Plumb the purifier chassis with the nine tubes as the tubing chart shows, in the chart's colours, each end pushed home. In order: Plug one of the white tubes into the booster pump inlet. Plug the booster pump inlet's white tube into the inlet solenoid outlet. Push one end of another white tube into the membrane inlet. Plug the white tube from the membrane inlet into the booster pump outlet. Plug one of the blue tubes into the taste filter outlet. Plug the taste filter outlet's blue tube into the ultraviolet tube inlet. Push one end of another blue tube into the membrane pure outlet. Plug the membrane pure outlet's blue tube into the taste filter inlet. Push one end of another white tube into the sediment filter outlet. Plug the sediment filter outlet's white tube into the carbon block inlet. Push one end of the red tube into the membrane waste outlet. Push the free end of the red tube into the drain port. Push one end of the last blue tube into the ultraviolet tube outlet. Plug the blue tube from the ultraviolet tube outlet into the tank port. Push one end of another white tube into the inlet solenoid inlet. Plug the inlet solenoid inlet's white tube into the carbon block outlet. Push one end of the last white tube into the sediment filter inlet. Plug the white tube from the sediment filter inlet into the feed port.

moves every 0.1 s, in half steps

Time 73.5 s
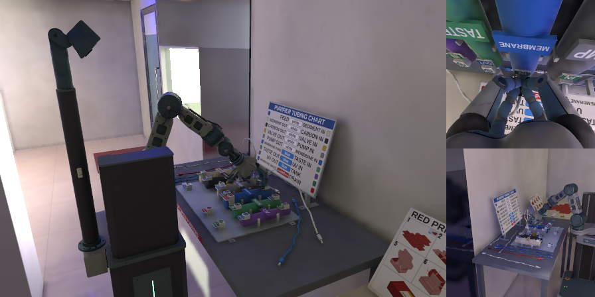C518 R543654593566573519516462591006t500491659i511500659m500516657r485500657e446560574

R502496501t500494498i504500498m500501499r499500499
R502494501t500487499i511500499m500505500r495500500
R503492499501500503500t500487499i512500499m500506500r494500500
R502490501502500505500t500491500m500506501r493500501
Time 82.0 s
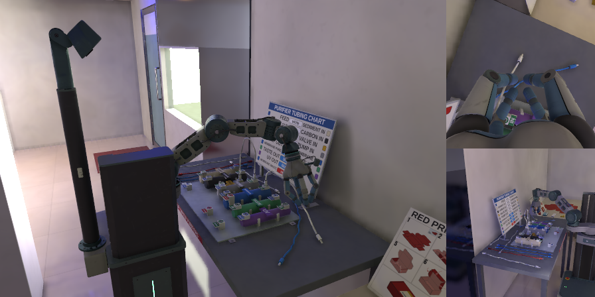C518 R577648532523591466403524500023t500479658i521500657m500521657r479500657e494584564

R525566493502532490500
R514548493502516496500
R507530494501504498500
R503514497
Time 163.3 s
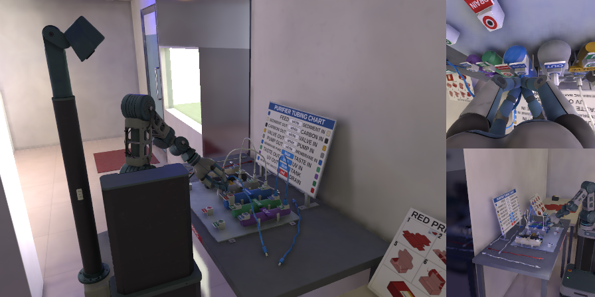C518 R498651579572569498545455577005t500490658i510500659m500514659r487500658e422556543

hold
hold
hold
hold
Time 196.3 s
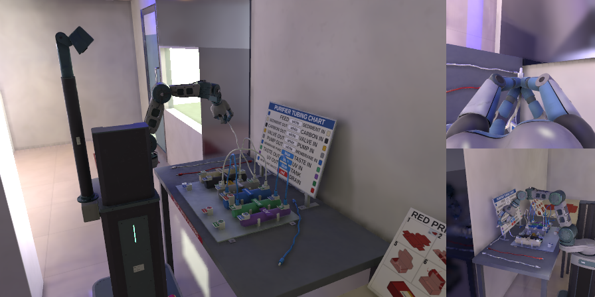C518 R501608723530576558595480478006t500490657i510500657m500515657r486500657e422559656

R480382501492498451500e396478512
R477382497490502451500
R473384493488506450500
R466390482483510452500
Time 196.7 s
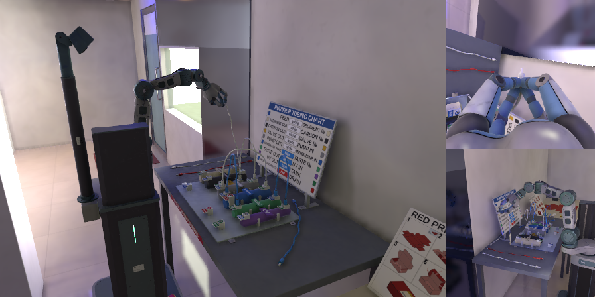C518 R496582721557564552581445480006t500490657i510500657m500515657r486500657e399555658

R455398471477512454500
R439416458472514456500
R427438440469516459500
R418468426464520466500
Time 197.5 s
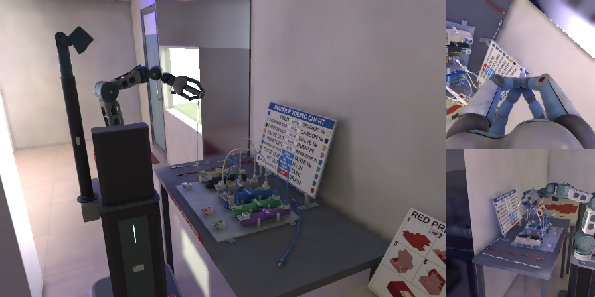C518 R466570691588547507546412505006t500490657i510500657m500515657r486500657e355555650

R463544457473516502500
R490520487488508502500
hold
hold
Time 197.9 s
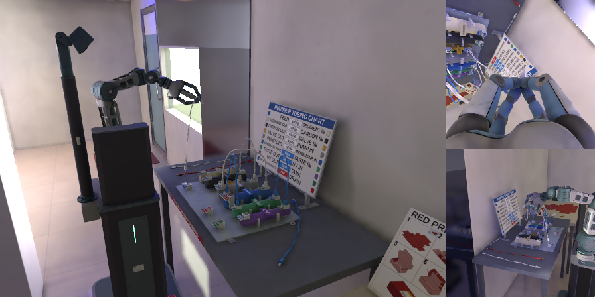C518 R463574688588547498547413510006t500490657i510500657m500515657r486500657e353555650

hold
R500500500500500500500
R499504497498500499500
R497516492495504502500
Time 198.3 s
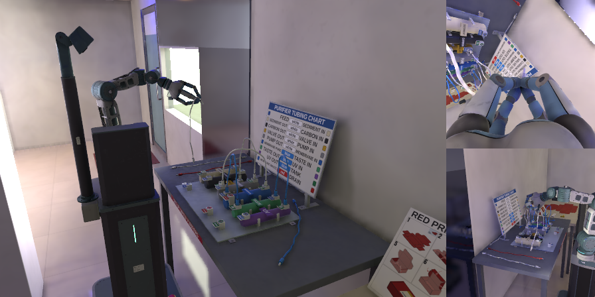C518 R463574687588548497547413511006t500490657i510500657m500515657r486500657e353555650

R491536484490508504500
R486560475480514507500t500505498i492500496m500491496r509500496
R490578466474518511500t500506497i491500495m500490495r510500495
R500592468474522516500t500507496i490500494m500489494r511500494
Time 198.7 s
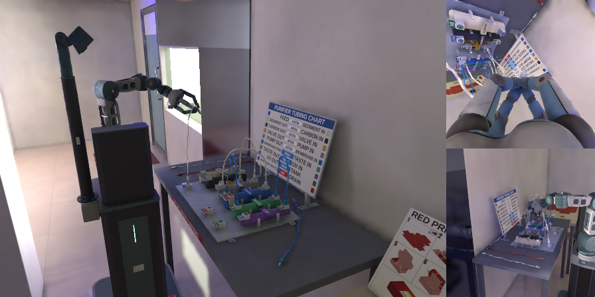C518 R461588681584552481555418518005t500490657i510500657m500514657r487500657e355555653

R519598469477524519500t500507496i489500494m500488494r512500494
R537596472482524523500t500508496i488500493m500487493r513500493
R552592472486524524500t500509495i487500492m500486492r514500492
R565584472490524524500i485500492m500485492r515500492
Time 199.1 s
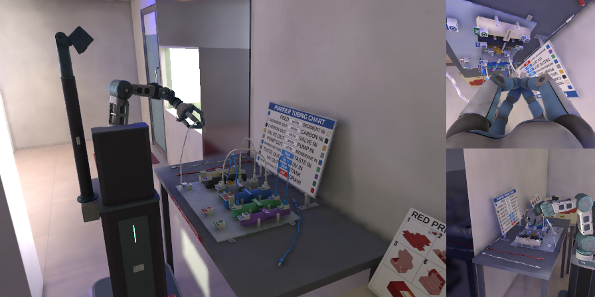C518 R469609674569560460570431516004t500491657i510500656m500514657r487500657e368556666

R576574472495524524500t500510494i484500491m500484491r516500491
R587566472497524523500t500511494m500483490r517500490
R596558476500524522500i482500490m500482490r518500490
R603550481503520520500t500512493i481500489m500481489r519500489
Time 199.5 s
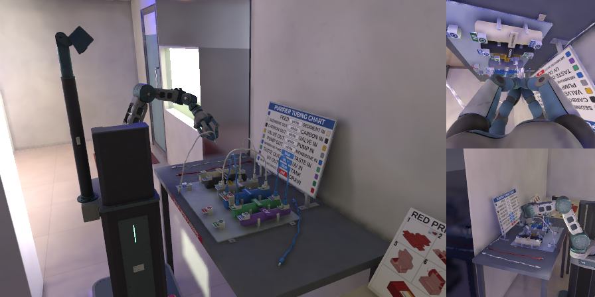C518 R488623669549570448583444503004t500491656i509500656m500513656r487500657e395563678

R605548486504514517500t500513493i480500488m500480488r520500488
R601550489503510514500t500513492i479500487m500479487r521500487
R587552494502504512500t500514492i479500486m500478487r522500486
R564554498503500508500t500515491i478500485m500477486r523500485
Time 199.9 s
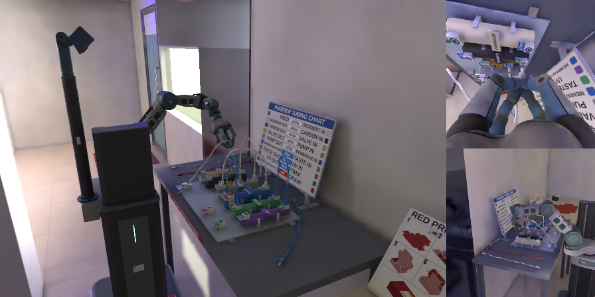C518 R508635666537575446588453496003t500491656i509500656m500513656r488500657e422574683

R539548499503500503500i477500484m500476485r524500484
R519534501t500514492i479500487m500479487r521500487
R510520502502498501500t500510495i485500491m500485491r516500491
Rt500506497i491500495m500491495r510500495
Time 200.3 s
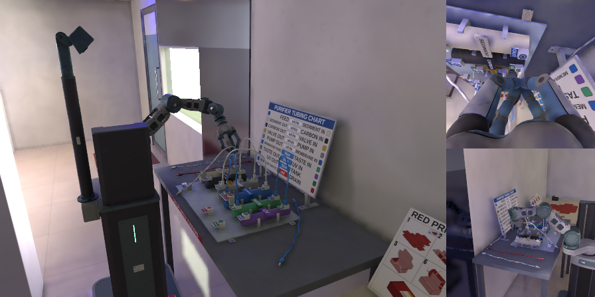C518 R512641666536577447589455496003t500491656i509500656m500513656r488500657e428578683

Rt500503498i495500497m500495497r506500497
hold
Rt500504498i493500497m500493497
Rt500506498i492500496m500492496r508500496
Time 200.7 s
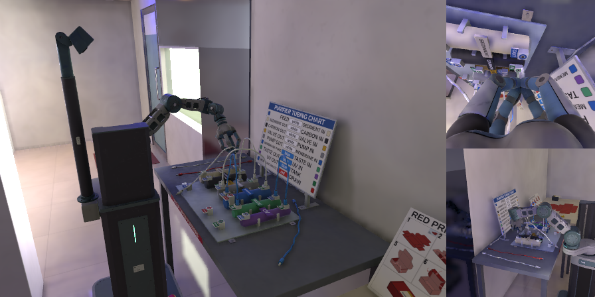C518 R512641666536577447589455496005t500490657i510500657m500514657r487500657e428578683

Rt500506497i491500495m500490495r510500495
R501496498t500504498i493500497m500493497r507500497
R503492497t500504498
R504490495t500505497i492500496m500492496r508500496
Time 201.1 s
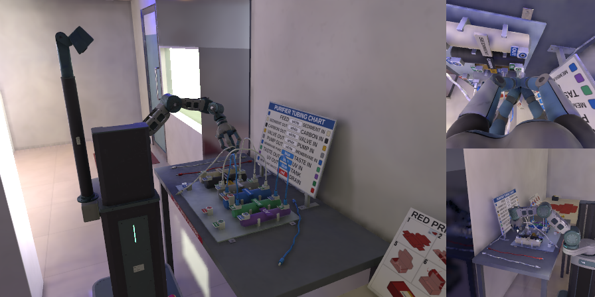C518 R512640666536577447589455496005t500490657i510500657m500514657r487500657e428578683

R503492497t500504498i493500497m500493497r507500497
R503494499
Rr507500496
Rt500505498i493500496
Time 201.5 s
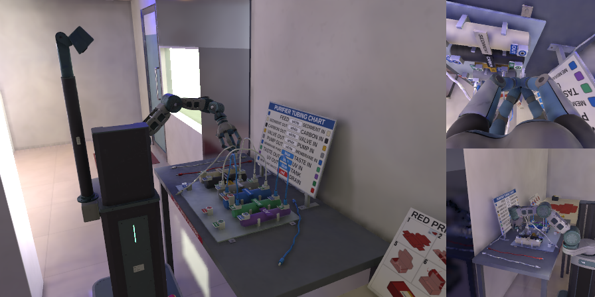C518 R513639666536577447589455496006t500490657i510500657m500514657r487500657e429577683

hold
hold
hold
hold
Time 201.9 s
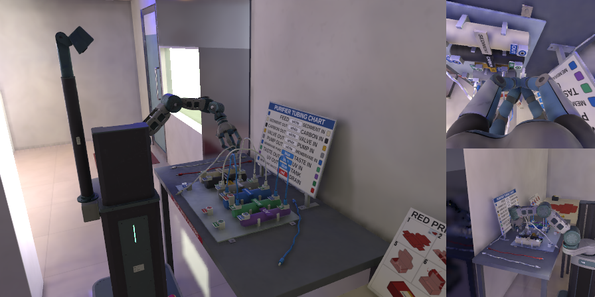C518 R513639666536577447589455496005t500490657i510500657m500514657r487500657e429578683

hold
hold
hold
hold
hold
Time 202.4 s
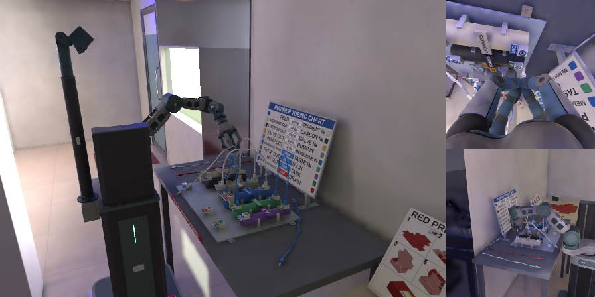C518 R513639666536577447589455496005t500490657i510500657m500514657r487500657e429578683

hold
hold
hold
hold
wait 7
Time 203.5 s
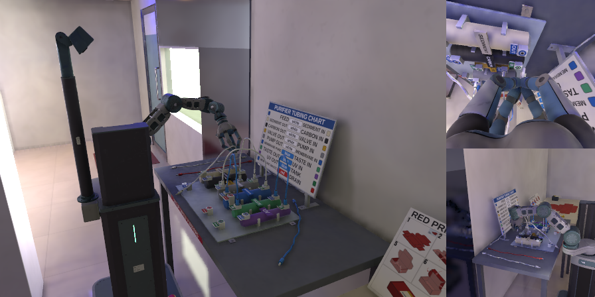C518 R513639666536577447589455496005t500490657i510500657m500514657r487500657e429578683

hold
hold
hold
hold
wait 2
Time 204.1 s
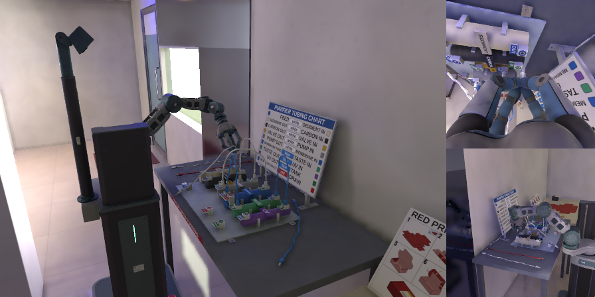C518 R513639666536577447589455496005t500490657i510500657m500514657r487500657e429578683

R501504498500494500500
R500508496500488500500
R499514493500478500500
R499522493500468500500
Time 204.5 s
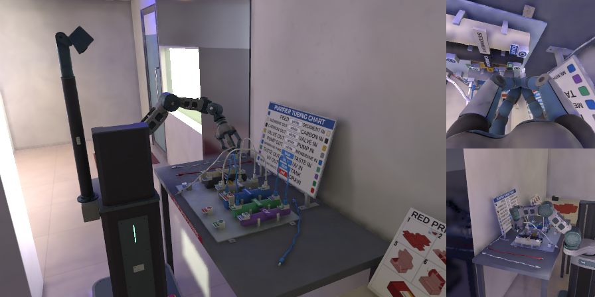C518 R513641665541577451589455504006t500490657i510500657m500514657r487500657e425575680

R497522492500468500500
R496518494500472500500
R500514496501480498500
R499508497501488498500
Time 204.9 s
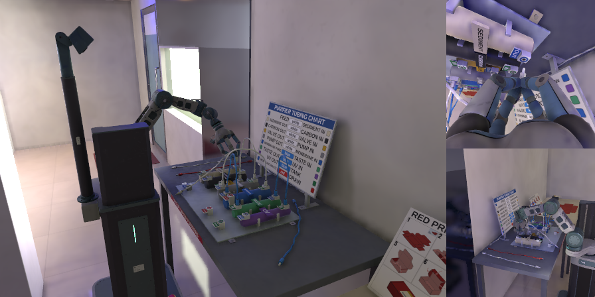C518 R513645664550576460586454522005t500490657i510500657m500514657r487500657e418571676

R498504499500494500500
hold
hold
hold
hold
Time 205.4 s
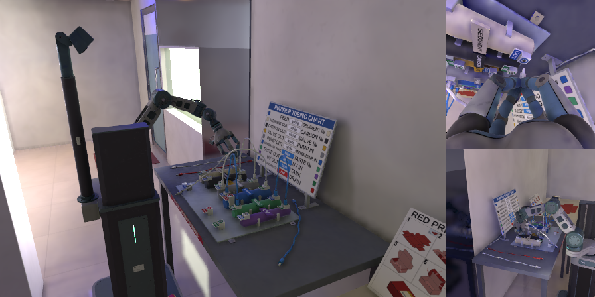C518 R513646664552576461586454524005t500490657i510500657m500514657r487500657e417570675

hold
hold
hold
hold
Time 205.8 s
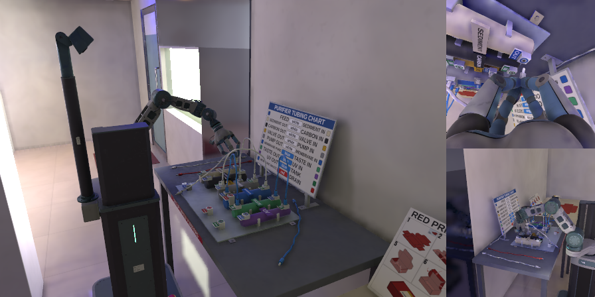C518 R513646664552576461586454524005t500490657i510500657m500514657r487500657e417570675

hold
hold
hold
hold
hold
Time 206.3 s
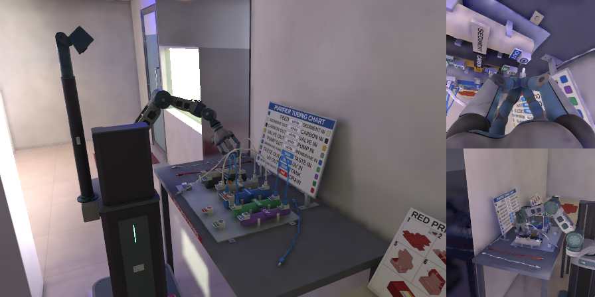C518 R513646664552576461586454524005t500490657i510500657m500514657r487500657e417570675

hold
hold
hold
hold
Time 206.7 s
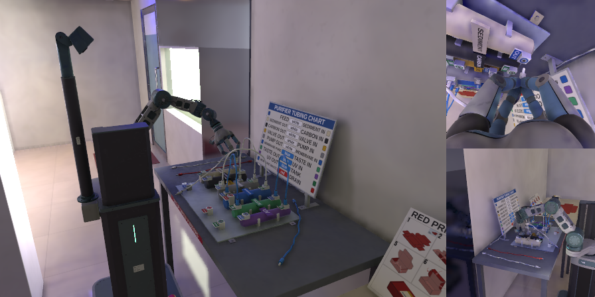C518 R513646664552576461586454524005t500490657i510500657m500514657r487500657e417570675

hold
hold
hold
hold
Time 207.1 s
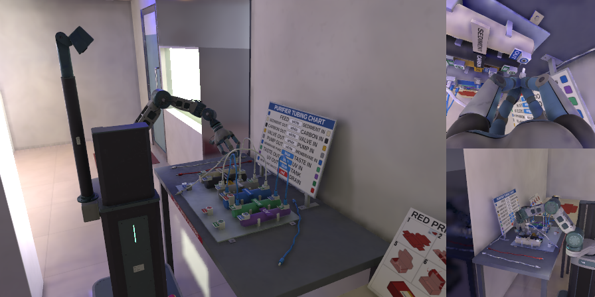C518 R513646664552576461586454524005t500490657i510500657m500514657r487500657e417570675

hold
hold
hold
Rm500492496r508500496
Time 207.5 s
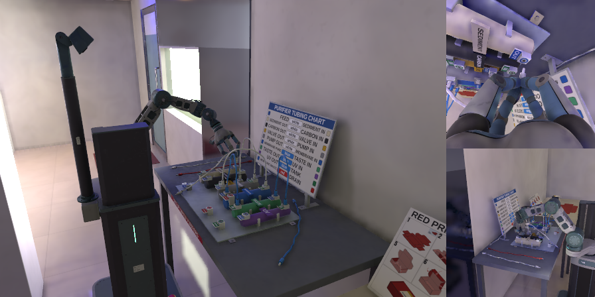C518 R513646664552576461586454524005t500490657i510500657m500514657r487500657e417570675

Rt500506497i491500496m500491496r509500496
Ri490500495m500490495r510500495
Rt500507496i489500494m500488494r511500494
Rt500508495i488500493m500487493r512500493
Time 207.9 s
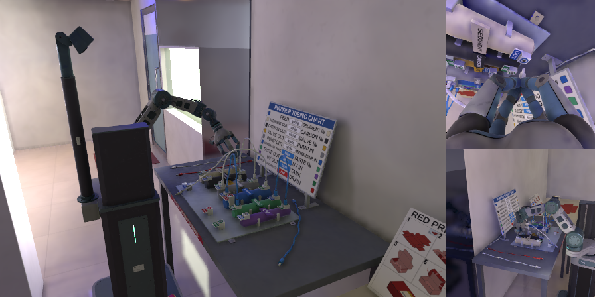C518 R513646664552576461586454524005t500490657i510500657m500514657r487500657e417570675

Rt500509495i487500492m500486492r514500492
Rt500509495i486500492m500485492r515500492
Rt500510494i485500491m500484491r516500491
Rt500511494i484500490m500483490r517500490
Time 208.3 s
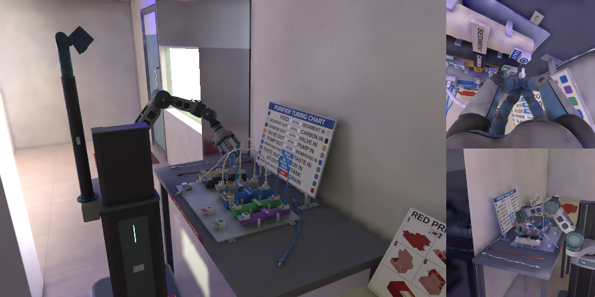C518 R513646664552576461586454524004t500491656i509500657m500514657r488500657e417570675

Rt500512494i483500490m500482490r518500490
Rt500512493i482500489m500481489r519500489
Rt500513493i481500488m500480488r520500488
R500500500t500513492i479500487m500479487r521500487
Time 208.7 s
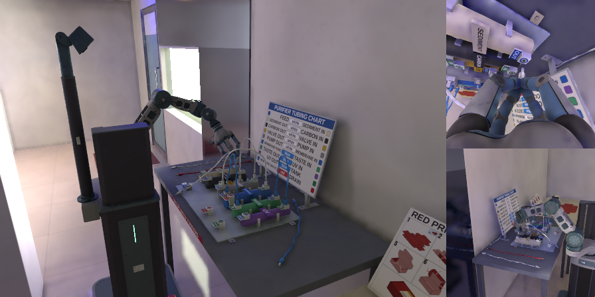C518 R513646664552576461586454524003t500491656i509500656m500513657r488500657e417570675

R501504503494498500500t500514491i478500486m500478486r522500486
R500506506488498497500t500515491i477500485m500477485r523500485
R500508511484500498500m500476485r524500485
R500508511484500498500t500516490i476500483m500475484r525500484
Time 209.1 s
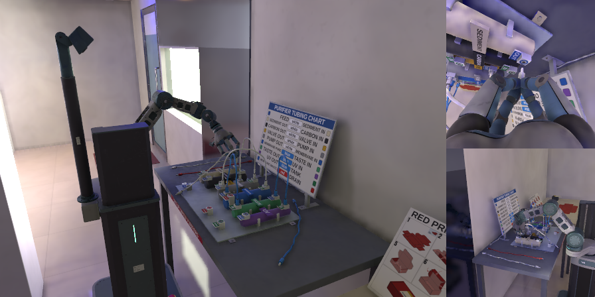C518 R513647665553572455585456528003t500491656i509500656m500513657r488500656e418572678

R500510506484500498500t500517490i475500483m500474483r526500483
R499510504484500498500t500515491i477500485m500477485r523500485
R498512506486500498500t500510495i484500491m500484491r516500491
R501512503490500498500t500507496i489500494m500489494r511500494
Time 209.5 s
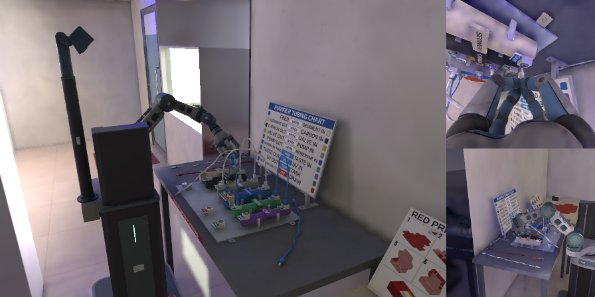C518 R513649666554566448584458533003t500491656i509500656m500513657r488500656e421576683

R502512501t500505498i492500496m500492496r509500496
R498512499
R498512499t500507497i490500495m500490495r510500495
R498514499t500505498i493500497m500493497r507500497
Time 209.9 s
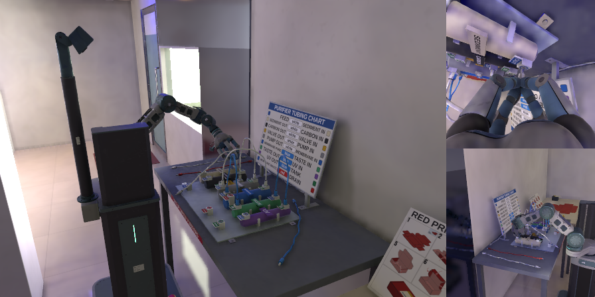C518 R513651666554565447584457534005t500490657i510500657m500514657r487500657e421578684

R500500500500500500500t500503500i501500500m500501500r499500500
Rt500504500
Rt500505500
Rt500507499i499500500
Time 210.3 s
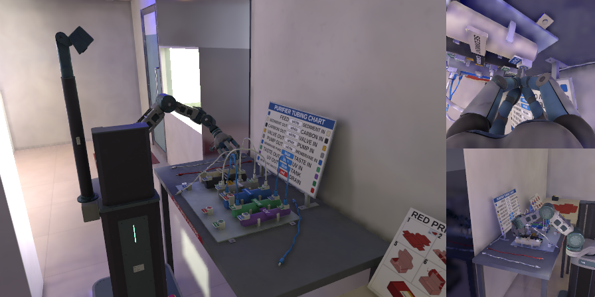C518 R513651666554565447584457534007t500491659i513500658m500517658r485500658e421578684

Rt500508499r501500500
Rt500507496i493500497m500493497r507500497
Rt500512493i484500492m500484493r515500493
Rt500519488i473500484m500473485r526500485
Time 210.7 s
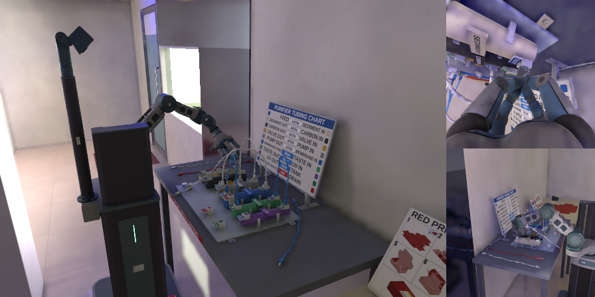C518 R513651666554565447584457534002t500493659i512500658m500514657r486500657e421578684

Rt500519488i474500484m500474485
R500498500501500503500t500514492i480500489m500481490r519500490
R500496500t500510495i486500493m500488494r513500494
R501496503500500500500t500507496i490500495m500492496r509500496
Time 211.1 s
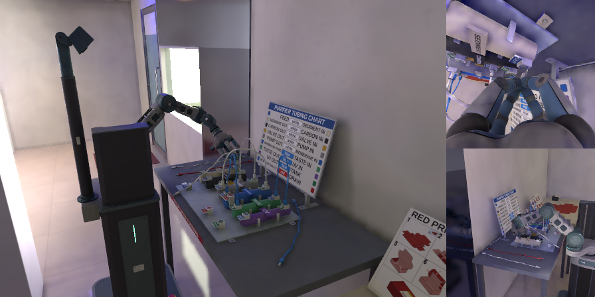C518 R513650666554566447584458533001t500493659i512500658m500513658r487500658e421577684

R501498509
R502500512
R502500512
R503502510
